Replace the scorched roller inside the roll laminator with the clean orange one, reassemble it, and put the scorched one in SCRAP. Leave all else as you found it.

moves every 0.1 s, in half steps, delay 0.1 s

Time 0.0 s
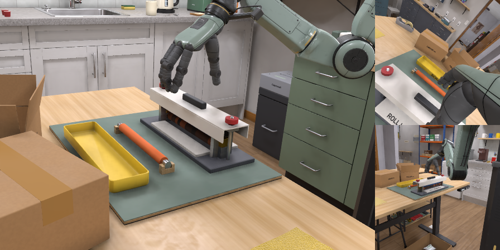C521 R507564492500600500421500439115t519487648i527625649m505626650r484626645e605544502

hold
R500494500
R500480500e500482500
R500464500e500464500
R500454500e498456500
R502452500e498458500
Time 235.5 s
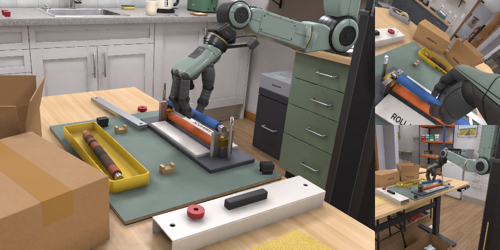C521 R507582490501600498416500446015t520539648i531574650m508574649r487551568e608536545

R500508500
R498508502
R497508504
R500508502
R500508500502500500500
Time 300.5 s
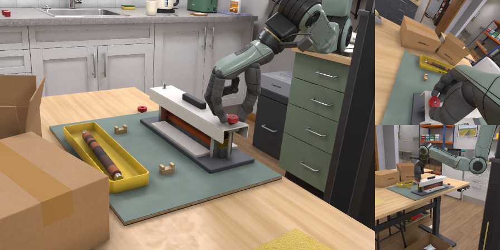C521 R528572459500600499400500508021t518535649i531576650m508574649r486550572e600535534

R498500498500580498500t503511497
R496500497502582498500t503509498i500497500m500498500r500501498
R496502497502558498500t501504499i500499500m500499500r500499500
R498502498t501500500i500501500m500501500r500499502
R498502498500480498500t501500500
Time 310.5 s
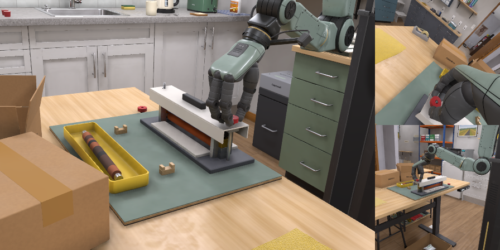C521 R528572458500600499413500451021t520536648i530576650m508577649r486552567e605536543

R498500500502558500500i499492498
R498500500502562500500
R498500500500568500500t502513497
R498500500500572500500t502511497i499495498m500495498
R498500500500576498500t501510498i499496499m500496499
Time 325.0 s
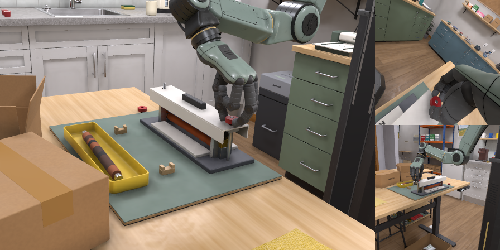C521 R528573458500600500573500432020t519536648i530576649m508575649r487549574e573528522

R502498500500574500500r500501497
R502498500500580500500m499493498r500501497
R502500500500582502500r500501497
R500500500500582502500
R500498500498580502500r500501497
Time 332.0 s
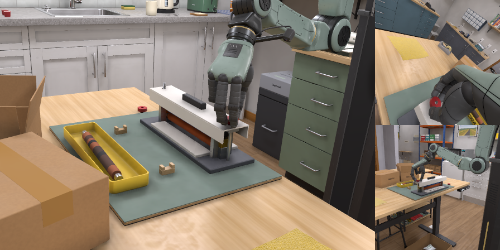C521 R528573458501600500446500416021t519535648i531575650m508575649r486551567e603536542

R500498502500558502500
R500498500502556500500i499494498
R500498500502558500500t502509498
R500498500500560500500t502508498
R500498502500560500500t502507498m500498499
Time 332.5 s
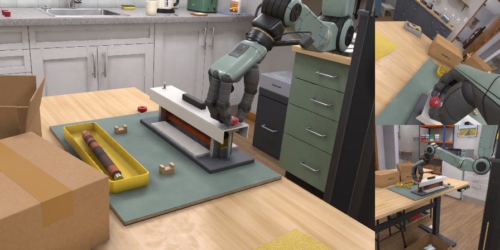C521 R528573458500600500409500458021t520535648i531575650m508575649r486551567e604536542

R500498502500562500500t501507498i499495499
R500498500500566500500
R500498500500572500500t501509498i498493498m500497499
R500500500502578500500t501510498
R500498500502580498500m500496499
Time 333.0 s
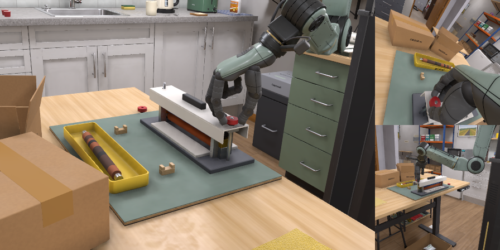C521 R528573458499600500405500530021t520535648i531575650m508575649r486551567e599534530

R500498500500580498500m500497499
R500498500500558500500t500505499i500497499m500499499
Rt501500500i501500500m500500499
R500498500500482498500t501499500i500501500m500501500
R500500502500446498500
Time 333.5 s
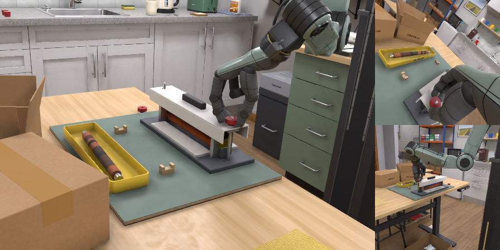C521 R528573458500600500416500555023t520534649i531576650m508576649r486551567e594532520

R500500500500426500500t500499500i499501500m500501500
R502500500500420500500t500498500i500502500m500502500
R502500500500422500500t499494500i500506500m500506500r500499501
R500500500498426502500t499494500i500507500m500507500r500498506
R500500500498430502500t500497500
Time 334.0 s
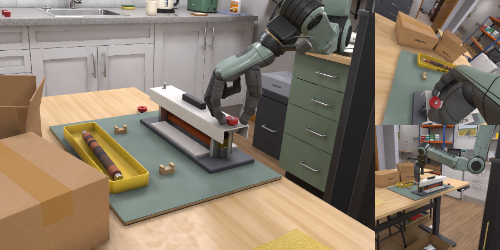C521 R528573458500600501402500480036t519528649i531583650m508583649r487550571e602535537

R500500502498434500500r500499507
R500500502498438500500m500501501r500499507
R500500500498442500500r500499506
R500500500498444500500
R500500500498442500500
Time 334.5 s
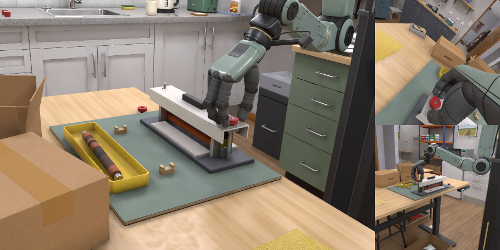C521 R528573458500600500426500433037t520528649i531584650m508585650r487548579e604536543

R500500500498442500500
R500500500500442500500
R500500500500440500500
R500500500500436500500
R500500500500432500500
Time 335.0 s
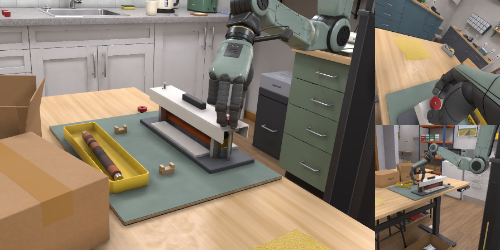C521 R528573458500600500475500403037t520528649i531584650m508585650r487548579e598535539

R498500500500428498500
R498500500500422498500t500501500i500499500m500498500
R498500500500420500500t500505500i500495500m500495500
R500500502502420500500m500494500
R500500500502420498500t499505500i500495500m500494500
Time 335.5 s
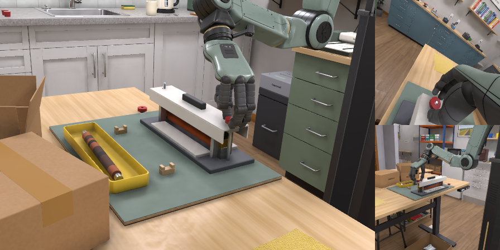C521 R528573458499600499547500412029t520532649i531580650m508580650r487548579e581531529

R500500500502422498500t499504500i500496500
R500498500502448498500t500503499i500499499m500499499
R500498500502480498500t500509498i499497499m500497498r500500498
R502500500t501515496i499494498m500494497r500500496
Rt501511497i499495499m500496498
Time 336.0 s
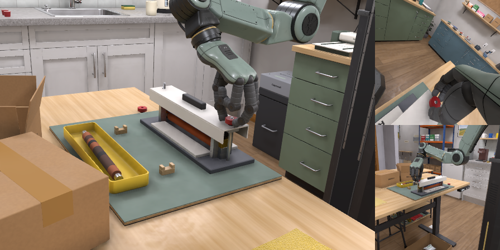C521 R528573458500600500577500436022t519535648i530577649m508575649r487548577e572527521

R502500500500502500500t502513496i500495498m500495498r500500496
R502500498500528500500t502515495i499494498r500500497
R502500498502560500500t502516495i499493498m499494498r500500497
R502498500500578500500i499494499r500501497
R502498500500582500500r500501497
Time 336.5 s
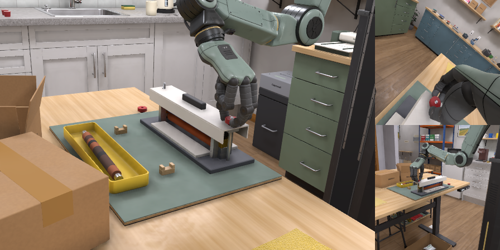C521 R528573458500600500548500412020t519536648i530576649m508575648r487549572e580531528

R502498498500582500500m500495498r500501497
R502500498500582502500t503517496i499492498m500493498r500501497
R502498498500578502500
R502498500500574502500
R502500498500570502500t503517495r500502499
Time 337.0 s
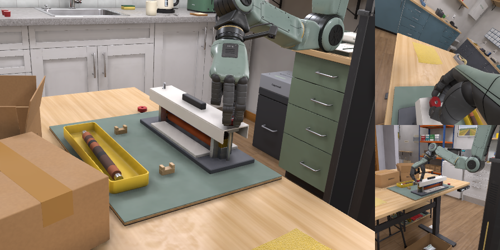C521 R528573458501600500476501403020t519536648i530576649m508575649r487550568e598535538

R502500498500564502500t503515496i499493498m500494498
R500498500500560502500t503513497i499494499m500496499
R500498498500560502500t503511497i499495499
R500500498500560502500t502510497
R500500500500558502500t502509498i500496499m500497499
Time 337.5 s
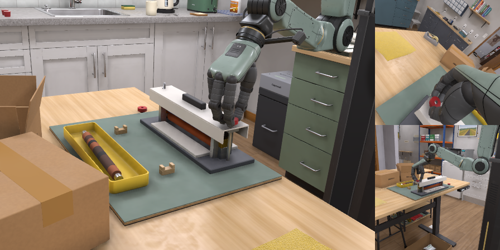C521 R528573458500600500423500437021t519535648i530576650m508575649r487552567e605536543

R500500500500558500500t502508498m500498499
R500500498500560500500
R500500498500562500500
R500500500502566500500t502509498m500497499
R500500498502570500500t502510498
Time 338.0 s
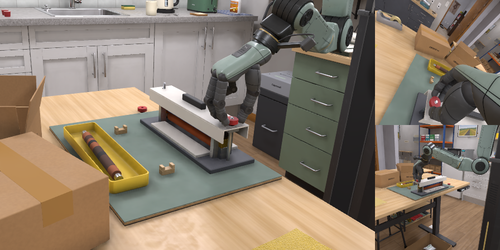C521 R528573458500600500401500485021t519535648i531576650m508575649r487552567e602535538

R500500498502574500500t502511497i499494498m500495498
R500500500500578500500
R498500500500580500500m500495499
R498498500502576498500t502508498i499496499m500497499
R500498500502548498500t501503500i500499500m500499500
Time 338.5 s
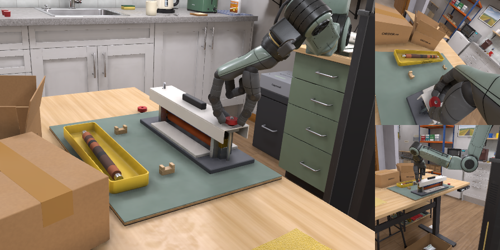C521 R528573458500600499419500558021t519535648i531576650m508575649r487552567e594532521

R500500500502510498500t500501500i500501500m500501500
R500500500500472498500t501500500i500501500m500501500
R500500500500442500500t500500499i500501500m500501500
R500500500500430500500t500499500i500501500m500502500
R500500500500428500500t500497500i500503500m500504500
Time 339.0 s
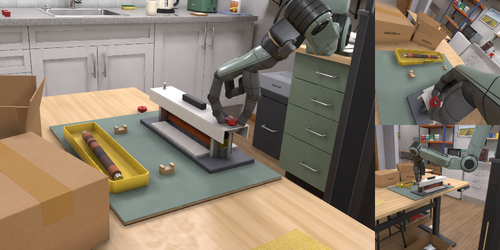C521 R528573458501600501404500528024t519534648i531578650m508577650r487552567e598534528

R500500500498428502500t500494500i500506500m500508500r500498503
R500500502498430502500t500502500i500498500m500501500r500496513
R500498502498434500500i499498500m500498500r500497512
R500500500498436500500t500501500i499500500m500501500
R500500500500440502500t500501500i500499500m500499500
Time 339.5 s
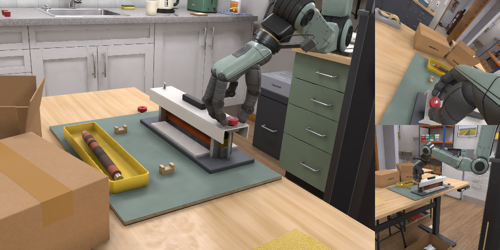C521 R528573458500600500410500457028t519533648i530580650m508581650r487548580e604536541

R500500500500442500500i500499500
R500500502498450500500t501508498i500496499m500496499r500500499
R500500502498472500500t500501500i500499500m500499500r500500501
Rt500499500i500498500m500497500r500500501
Rt499505499i500498500m500498500r500500499
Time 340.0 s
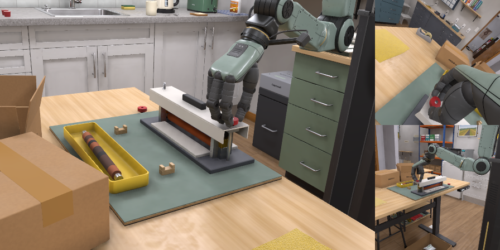C521 R528573458500600500426500433024t520534648i531577650m508577649r487548580e605536543

Rt500513497i499495498m500495498r500500496
Rt501515496i499495498m500495498
Rr500500496
R498500500500518500500t501515496i499494499m500495498r500500497
R498500500500544500500t500516495i499493498m499494497r500500497
R500500500500556500500r500500497
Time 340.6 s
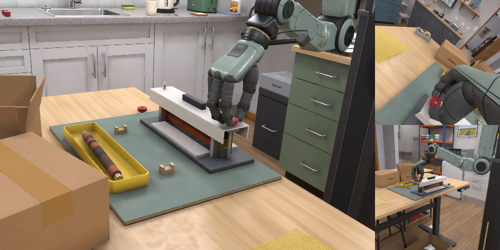C521 R528573458500600500419500441021t520536648i530576649m508577649r487549574e605536543

R498500500500560500500t501517495i499492498m499492497r500501497
R498500500502562500500r500501497
R498500502502566500500
R498500502500570500500r500501497
R500500502500566500500
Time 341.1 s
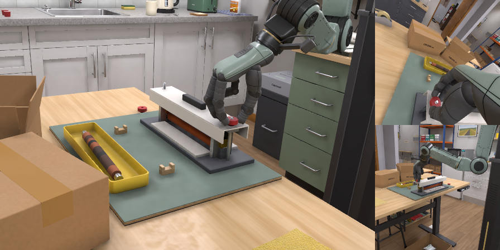C521 R528573458500600499400500498020t520537648i530575649m508577649r487550570e600535534

R500500502502540500500
Rm500492498r500502499
R500500502500502498500t502514496i499494498m500494498
Rt502516496m500493498
Rt502512497i499495499m500494498
